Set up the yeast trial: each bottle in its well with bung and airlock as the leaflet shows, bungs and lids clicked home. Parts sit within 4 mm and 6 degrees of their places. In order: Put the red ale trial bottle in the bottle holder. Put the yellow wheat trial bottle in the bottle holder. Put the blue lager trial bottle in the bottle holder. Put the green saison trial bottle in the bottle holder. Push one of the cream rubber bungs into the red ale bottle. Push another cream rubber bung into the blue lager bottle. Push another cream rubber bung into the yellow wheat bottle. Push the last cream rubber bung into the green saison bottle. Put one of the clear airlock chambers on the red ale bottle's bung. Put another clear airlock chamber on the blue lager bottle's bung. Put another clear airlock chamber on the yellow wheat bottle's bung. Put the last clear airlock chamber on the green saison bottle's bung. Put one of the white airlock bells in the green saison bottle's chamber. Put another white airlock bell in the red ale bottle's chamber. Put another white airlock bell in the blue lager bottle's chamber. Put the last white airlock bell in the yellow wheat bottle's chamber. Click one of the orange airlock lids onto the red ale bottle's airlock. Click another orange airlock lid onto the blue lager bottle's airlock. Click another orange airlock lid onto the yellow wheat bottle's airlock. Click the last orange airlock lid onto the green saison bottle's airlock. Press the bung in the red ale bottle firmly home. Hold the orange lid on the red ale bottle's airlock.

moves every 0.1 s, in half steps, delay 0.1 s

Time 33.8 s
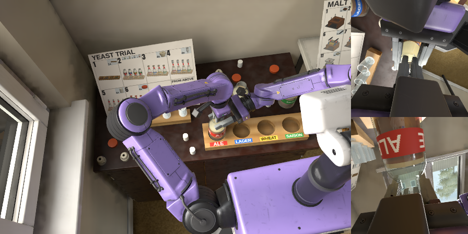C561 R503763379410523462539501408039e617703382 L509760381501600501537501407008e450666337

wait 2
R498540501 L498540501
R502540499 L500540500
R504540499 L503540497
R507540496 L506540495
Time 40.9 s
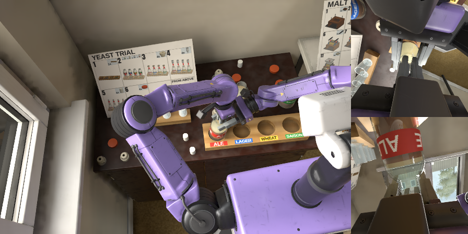C561 R506764379410522463538502407040e621704382 L512760380499600501537501407008e453665338

R480540483 L477538482
R487540490 L482538491
R497540503 L494538505
R504540515 L504538517
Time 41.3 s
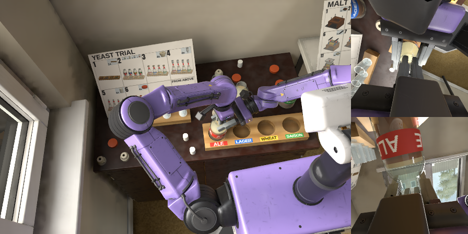C561 R506764378409524465537504407040e621704382 L511760379501600502537502407008e451666337

R510540521 L509538524
R503540513 L503538516
R493540501 L491538502
R484540487 L481538490
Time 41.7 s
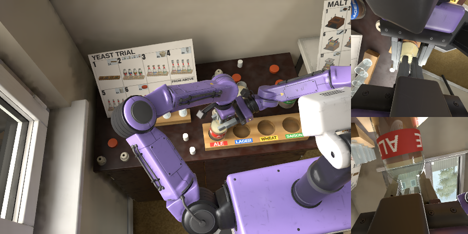C561 R506764379410522463538502407040e621704382 L512761380499600501537501407008e453666339

R480540483 L476538484
R485540492 L482538491
R495540504 L494538505
R504540515 L504538517
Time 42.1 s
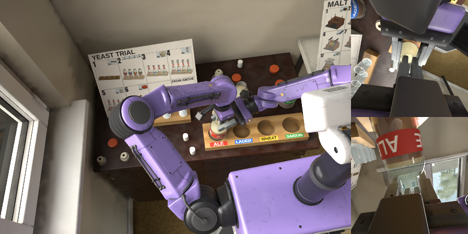C561 R506764378409524465537503407040e621704382 L512761379501600502537502407008e451665336

R510540521 L509538524
R503540513 L502538514
R493540501 L491538502
R483540489 L481538490e479510494
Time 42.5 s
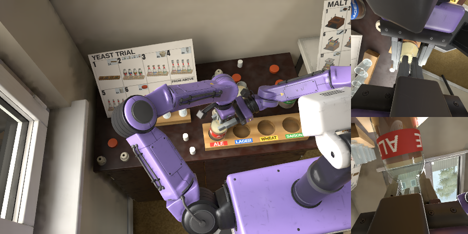C561 R507764379410522463538502407040e621704382 L512761380499600501537501407008e454666339

R477540482 L476538484e478512492
R485540492 L482538491
R495540504 L494538505
R504540515 L504538517
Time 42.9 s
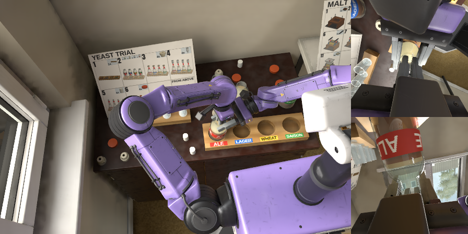C561 R506764378409524465537503407040e621704382 L512761379501600502537502407008e450666337

R510540521 L508538525
R503540513 L503538516
R493540501 L491538502
R483540489 L481538490
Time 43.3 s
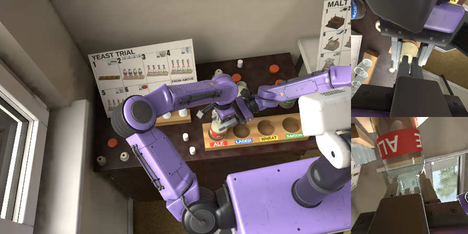C561 R507764379410522463538501407040e621704382 L512761380499600501537501407008e453666339

R477540482 L476538484
R485540492 L482538491
R495540504 L494538505
R504540515 L504538517
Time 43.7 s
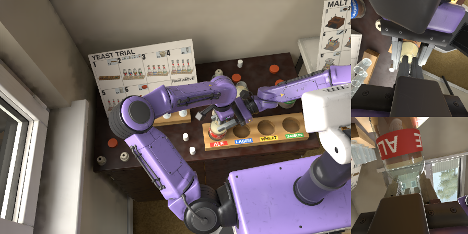C561 R506764378409524465537503407040e621704382 L511761379501600502537502407008e451666337

R510540521 L509538526
R503540513 L503538516
R494540502 L493538504
R490540498 L489538499
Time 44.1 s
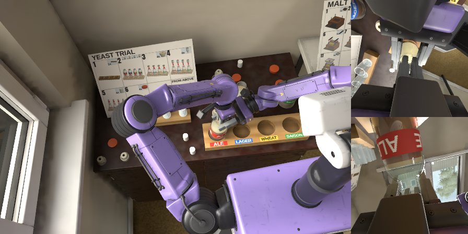C561 R507764379410522463538501407040e621704382 L512761381499600501537501407008e453666338

R490540498 L489538499
hold
hold
hold
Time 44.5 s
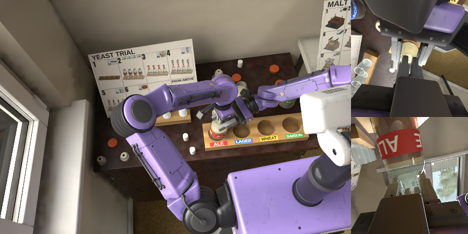C561 R506765378410523464538502407040e621704382 L512761380500600501537501407008e453665338

R493540501 L491538502
R493540498 L492538499e496514508
R487540490 L485538492
R481540484 L480538485
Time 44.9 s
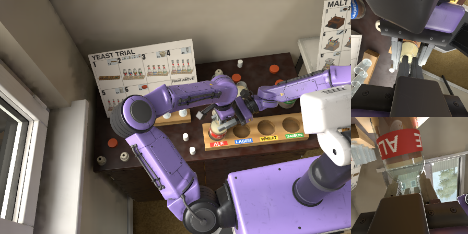C561 R506765378410523464538502407040e621704382 L512761380500600502537501407008e452666338

R488540492 L486538493
R498540504 L498538507
R507540515 L507540520
R512540521 L512540527
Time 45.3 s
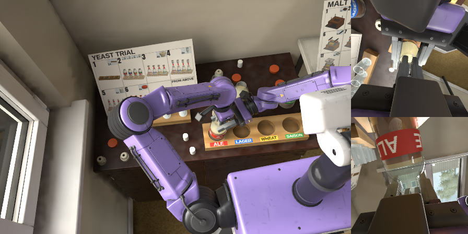C561 R506765378409523465537503407040e621704382 L511761379500600502538502407008e451666337

R505540512 L503538516
R493540498 L493538501
R484540487 L481538487
R479540481 L477538482
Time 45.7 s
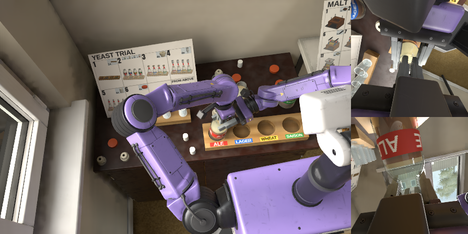C561 R506765379410522463538501407040e621704382 L512761380499600501537501407008e453666339

R485540489 L484538490
R497540503 L497538505
R507540515 L507540520
R512540521 L511540525e522520529
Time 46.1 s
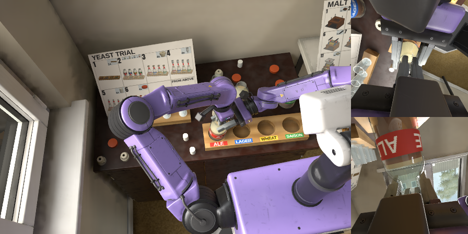C561 R506765378409523465537503407040e621704382 L511761379500600502538502407008e451665337

R505540512 L503538516e507518518
R493540498 L493538501e493514504
R484540487 L483538489
R479540481 L477538482
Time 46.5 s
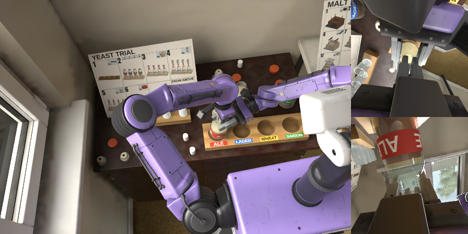C561 R506765379410522463538501407040e621705382 L512761380499600501537501407008e453666339

R485540489 L485538492
R497540503 L497538505
R507540515 L508540519
R512540521 L513540525
